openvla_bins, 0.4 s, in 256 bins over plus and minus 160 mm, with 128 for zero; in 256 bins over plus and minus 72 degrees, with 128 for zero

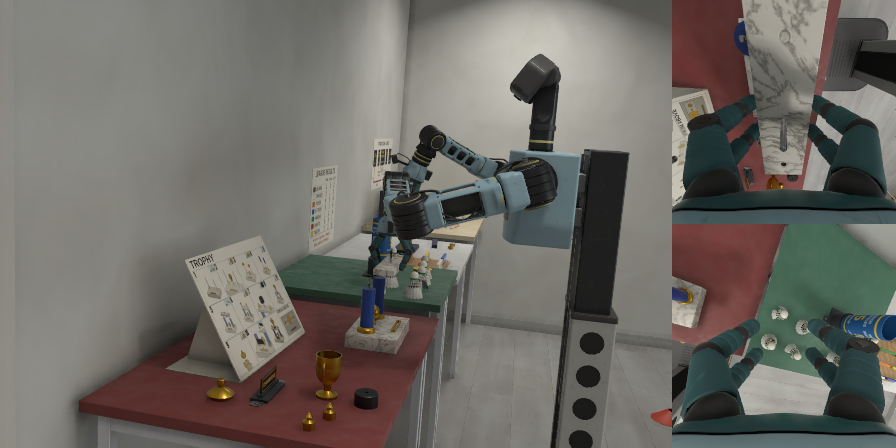R 206 -80 2214, -42 84 33, -8 -39 92, 48, tips 19 -32 131, 19 32 131, -19 33 131, -19 -33 131. L 150 109 1906, -6 99 14, 97 9 -24, 50, tips 19 33 130, 19 -33 131, -19 -33 131, -19 33 131. Base. Camera 587, 6 -99 -14

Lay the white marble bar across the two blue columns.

128 128 128 128 128 128 111 128 128 128 128 128 128 128 128 128 128 128 128 107 128 134 129 128 128 79 128 128 128 128 128 128 128 128 128 128 128 128 128 128 128
